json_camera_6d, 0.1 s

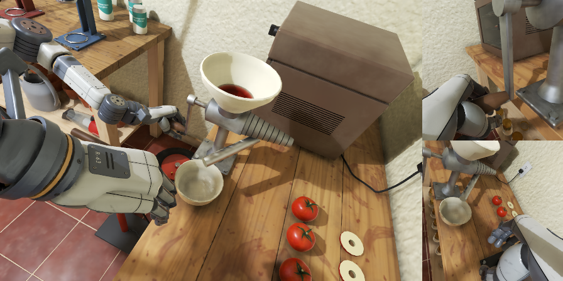R -113 87 323, -18 65 74, 92 -16 36, 40, tips 15 19 124, 21 74 125, 4 75 125, -12 75 122, -27 77 110. L -97 -21 730, 43 67 60, -56 72 -40, 5, tips 15 -37 124, 21 -57 126, 4 -57 126, -12 -57 122, -27 -59 109. Camera 1421, 18 -65 -74
{"right": {"position": [-0.113, 0.087, 0.323], "rotation": [-0.354, -0.744, 0.567, 0.918, -0.162, 0.361], "gripper": 0.040, "thumb": [0.015, 0.019, 0.124], "index": [0.021, 0.074, 0.125], "middle": [0.004, 0.075, 0.125], "ring": [-0.012, 0.075, 0.122], "little": [-0.027, 0.077, 0.110]}, "left": {"position": [-0.097, -0.021, 0.730], "rotation": [0.704, 0.166, -0.691, -0.565, 0.720, -0.403], "gripper": 0.005, "thumb": [0.015, -0.037, 0.124], "index": [0.021, -0.057, 0.126], "middle": [0.004, -0.057, 0.126], "ring": [-0.012, -0.057, 0.122], "little": [-0.027, -0.059, 0.109]}}

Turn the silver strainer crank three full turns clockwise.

{"right": {"position": [-0.113, 0.087, 0.323], "rotation": [-0.354, -0.744, 0.567, 0.918, -0.162, 0.361], "gripper": 0.040, "thumb": [0.015, 0.019, 0.124], "index": [0.021, 0.074, 0.125], "middle": [0.004, 0.075, 0.125], "ring": [-0.012, 0.075, 0.122], "little": [-0.027, 0.077, 0.110]}, "left": {"position": [-0.065, -0.082, 0.753], "rotation": [0.705, 0.161, -0.691, -0.561, 0.723, -0.404], "gripper": 0.005, "thumb": [0.015, -0.037, 0.124], "index": [0.021, -0.056, 0.125], "middle": [0.004, -0.057, 0.126], "ring": [-0.012, -0.057, 0.122], "little": [-0.027, -0.059, 0.109]}}
